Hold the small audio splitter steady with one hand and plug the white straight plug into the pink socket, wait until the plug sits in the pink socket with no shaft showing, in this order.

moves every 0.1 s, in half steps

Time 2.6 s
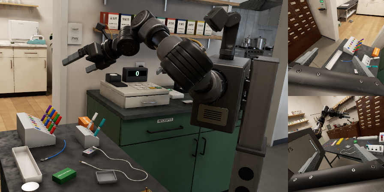C515 R537560613472507404405514529110e598590713 L445542497418550529548531582110e529522425

hold
R500496500 L500496500
R500484500e500484500 L500484500e500484500
R500468500e500468500 L500468500e500468500
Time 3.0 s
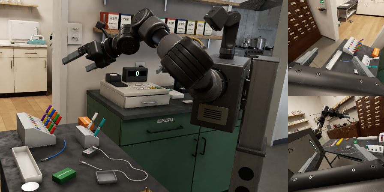C515 R536558613472507404405514529110e598589713 L445540497418550529548531582110e529521425

R502456500e500456500 L502454500e500454500
R502446500e496450501 L502446500e504448503
R500448500e496452501 L500448500e502450502
R500452500e498454500 L500452500e502452500
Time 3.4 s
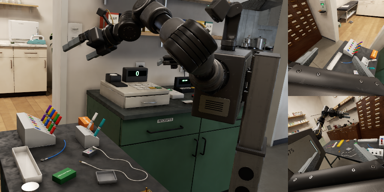C515 R537548613472507404405514529110e597579713 L445530497418550529548531582110e529511425

R500454500e500454500 L500454500e500454500
R500456500e500456500 L500456500e500456500
R500460500e500458500 L500460500e498460500
R500458500e500458500 L500458500e500458500
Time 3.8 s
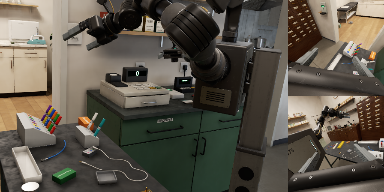C515 R537539613472507404405514529110e597571713 L445521497418550529548531582110e529502425

R500458500e500458500 L500458500e500458500
R500460500e502460500 L500460500e498460500
R502470500e507464497 L500470500e494468497
R502484500e507478497 L500484500
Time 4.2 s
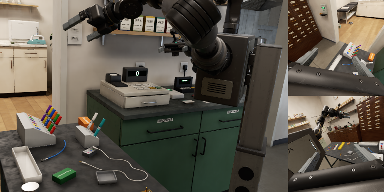C515 R537532613472507404405514529110e598562713 L445514497418550529548531582110e529494425

hold
hold
R498498500
hold
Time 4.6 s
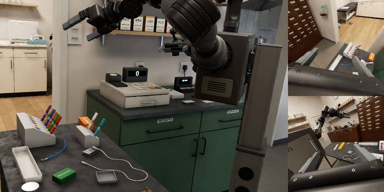C515 R537532613472507404405514529110e598562713 L445514497418550529548531582110e529494424

hold
B500500502
B501500510
B502500523
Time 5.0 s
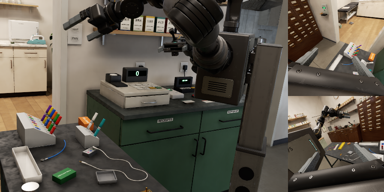C515 R536532612474507404405514527110e597562713 L446514495418550528547531583110e530494424

L500500498 B502500538
L501500496 B503500550
L503500494 B504500561
R501498496 B504500568
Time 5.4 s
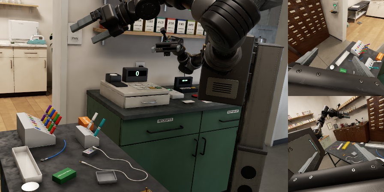C515 R527532601488507401402514512110e575562711 L457514472414550515534531589110e548494415

L500500498 B504500574
B505500577
B505500579
B505500575
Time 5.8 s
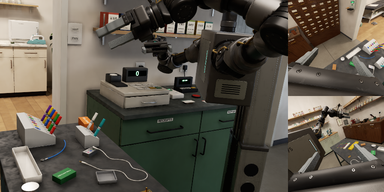C515 R518531583511507401401514490110e541562702 L478514442413550496513531594110e579494407

R500500500 B505500571
B504500563
B503500554
B503500542
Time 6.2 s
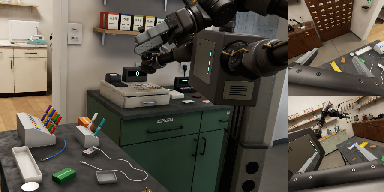C515 R514532568528507404405514473110e514562688 L499514422415550481496531595110e607494406

L500498502 B502500528
R499500504 B501500514
L495500503 B506500504
L497498506 B520500499
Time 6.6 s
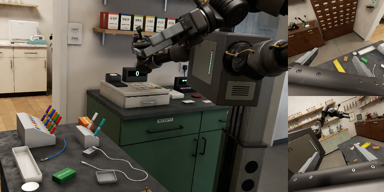C515 R513531565531507405406514470110e506562683 L503513418416549478493531595110e614494406

B536500500
B547500501
B549500501
B542500501
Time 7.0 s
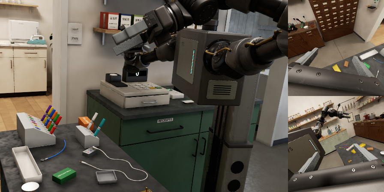C515 R492532561531507405406515470110e489562680 L482515414416550478493531595110e596493403

B529500501
B514500500
hold
hold
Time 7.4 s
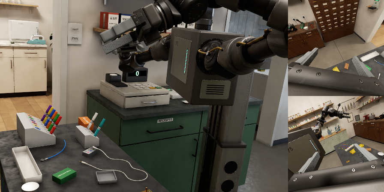C515 R489531561532507405406514469110e481562678 L479513414416549477493531595110e589493402

hold
hold
hold
hold
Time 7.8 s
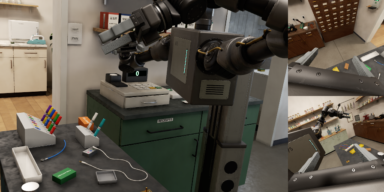C515 R488532560531507405406514470110e482562678 L478514414416550478493531595110e589493402

hold
hold
hold
R496502499500500500497 L496502499
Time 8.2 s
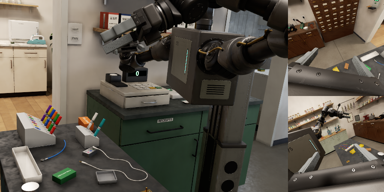C515 R488532561531507405406514470110e482562678 L479514414416550478493531595110e589493402

R489514494504504499500 L490504500502506502500
R480530487509510497500 L482508501503512505496
R464554472515516496494 L467518501507520509500
R447576462519522495486 L456526499508526513494
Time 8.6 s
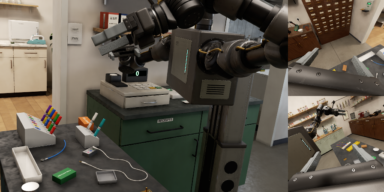C515 R483539557524513404404518478094e481563677 L474516414412546488501528596104e587502399

R434590456523528493500 L445532502510532516500
R430596453523532493491 L441534503510536516497
R430594453524534491500 L440532507512536516500
R432592453524536489492 L444532512512536516497
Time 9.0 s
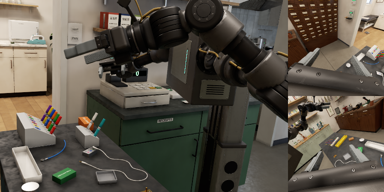C515 R469558547505527404403525503077e477569668 L462523415408537513522522595098e578528394

R436586452520536489500 L445534514512536514500e469556501
R438580452518536490491 L445536518514536512496
R441574451516538490500 L444540522516536513500
R443568451514540490492 L445542528519536511497
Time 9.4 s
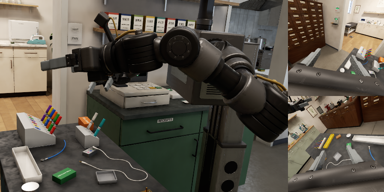C515 R457574537484539409409530529060e474576656 L451531419412526540544515588091e570539395

R448564454512540490500 L446548534519536507500
R454560457510540489491 L447548543519536505496
R460554460509542491500 L450552551519534505500
R465552460509542493492 L451554555520534503495
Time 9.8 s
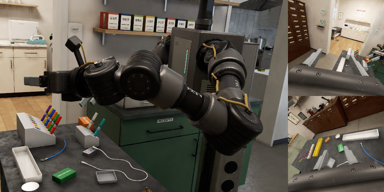C515 R448586528463547420423533555043e473583642 L440541428424516564565506576082e553550399

R469548463509542493500 L453560560520534499500
R475548466507542493493 L452562566519536497496
R478546468507542495500 L454568576517536492500
R484546471509542497494 L458570581516534490495
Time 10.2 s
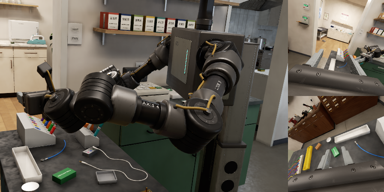C515 R443596521444553436443532576029e475590627 L431554441443508582582494557073e534554405

R489544476510542498500 L463572587514534490500
R495546479511542496495 L467572588510532487495
R496546483511542496500 L470574591506530487500
R500546486510540498500 L474576591500530486495
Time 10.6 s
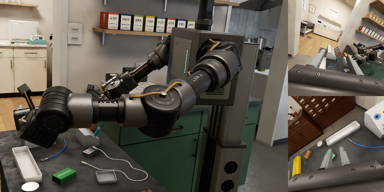C515 R442606517431559458468527591024e473589616 L424569459464505593592484537063e513550416

R504546488512540498500 L482576592496530487500
R509548491513540496500 L488574591492528487496
R515550492513540494500 L496578594488528488500e424492586
R519552493513538494500 L500580595483530491497
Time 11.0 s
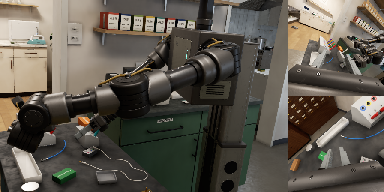C515 R444616515424564484496519598024e474587601 L422584478484513598596477518056e496546432

R519552495515538492500 L504580592477530494500
R523554497515538492500 L511580591472530496500
R525554498515536492500 L516574581471528502500
R526552500513534492500 L522568572471526506500e471498558
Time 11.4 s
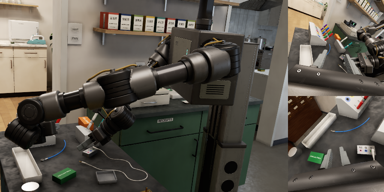C515 R448627514427568511522508597024e481590587 L424600496505531595598479502056e486547448

R524544502511530494500 L523562562468524509500
R520534501509524495500 L526556554468524513500
R514524500507516495500 L527552547469524516500
R510516500505510497500 L528548541471524518500
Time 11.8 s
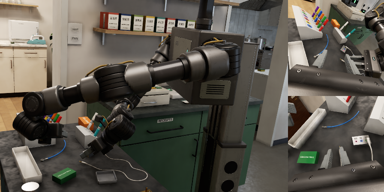C515 R452634514433569526537501593024e488591578 L429612507516551584598487489056e482544455

R504508501 L529542535473522520500
L528536528475520520500
L525528522479516519500
L520522515484514514500
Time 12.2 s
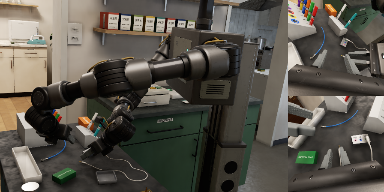C515 R452634514433569527538501593024e488591577 L434618512519565573598496478056e482541454

L513516510488510510500
L507510507491506507500
hold
L502500500
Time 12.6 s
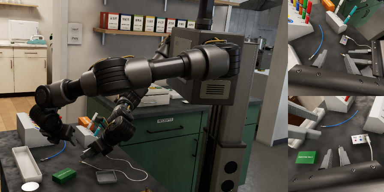C515 R452634514433569527538501593024e488591577 L436620513519571568596500474056e482540454

hold
hold
hold
R501508504500506498497
R501518508500510498500
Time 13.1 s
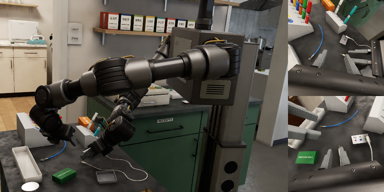C515 R452635515434570528539500592021e489591576 L436621513519571568597500474056e482540454

R499528510500512500500
R496532512502510500500
R497530510500508500500
R499522506500504500500
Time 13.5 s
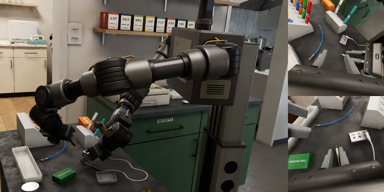C515 R452641517436570533546500589021e490591575 L436621513519571568597500474056e482540454

R499514504500502500497
R498510502500500500497
R498506500
hold
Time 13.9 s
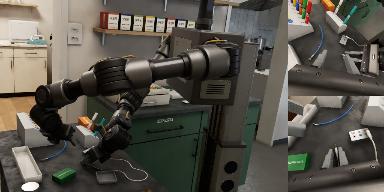C515 R451643517436569533546500589018e490591575 L436620513519571568597500474056e482540454

hold
R500504500500500498482
hold
hold
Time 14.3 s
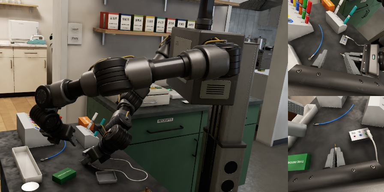C515 R451643517436569533546500589007e491591575 L436621513519571568597500474056e482540454

hold
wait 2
R500502502494500499500
R500496500488498498500
R500488500482498499500
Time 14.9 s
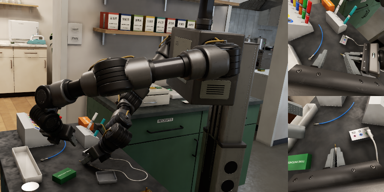C515 R451642517437572529546504589007e490592577 L436621513519571568597500474056e482540454

R500480500476496498500
R502476500470496500500
R502472500464496499500
R503468505462496498500
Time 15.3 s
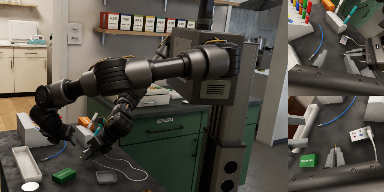C515 R452637517437577511543524587007e487595587 L436620513519571568597500474056e482540454

R505466509462496498500
R506466513464496499500
R506466515464494499500
R504470515464494499500
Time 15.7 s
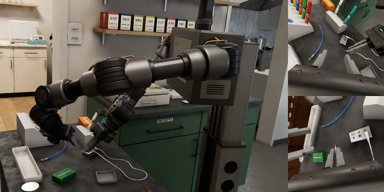C515 R453630519438577488541545579007e486598601 L436621513519571568597500474056e482540454

R504476515464496499500
R503480509462496498500
R503486505462500498500
R504492503461516492500
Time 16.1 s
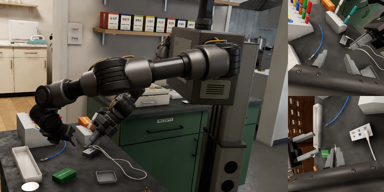C515 R454626521439573468542564565007e485599614 L436620513519571568597500474056e482540454

R502496500458538482500
R500500498450556472500
R500502498444566469500
R500500500442570469500
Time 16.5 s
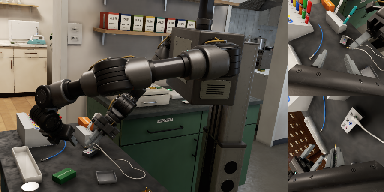C515 R454626521440572466572568517007e486600616 L436620513519571568597500474056e482540454

R500498502440572469500
R500500500440572469500
R500500500440570469500
R500500498448562472500
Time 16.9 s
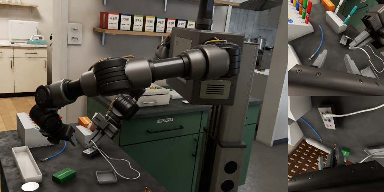C515 R453626521439572466577544454007e485600615 L436621513519571568597500474056e482540454

R500500500455554475500
R501502508464542481500e507506491
R500504516472534484500e510508501 L502502502500502502497
R500508526476530486500e508508515 L507506509500504502500
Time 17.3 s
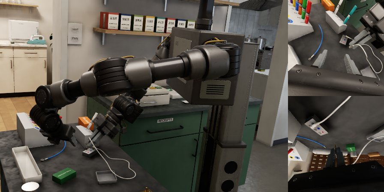C515 R454627523440572466564518425007e488601613 L436621513519571568596500473053e482540454

R497508534477528489500e506506525 L514516516500508500497
R500514542479524491500 L524530530500514500500
R500514542483520491500 L534542542500520500500
R498516540487514494500 L541552549500522500500
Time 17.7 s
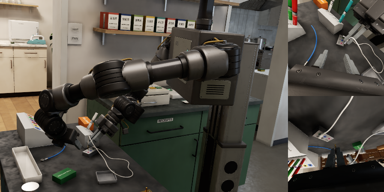C515 R453629531439572466552503415007e489603620 L441628520526571566593500463052e481543459

R499512532491510495500 L543556551500522500497
R499510522496506497500 L537552550500516500500
R500506510 L532550545500510500500
L523540536500506500500
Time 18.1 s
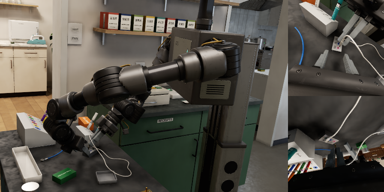C515 R453631535439572466549500413007e495606624 L448638530533571563588500453049e479549468

L516530527
L511520520
R500500500 L508516511
hold
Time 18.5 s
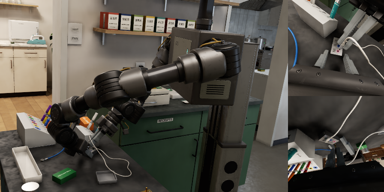C515 R453631535439572466549500413007e495606624 L450642533534571562588500453049e480553472

L502502502
hold
L500500500500500500481
hold
hold
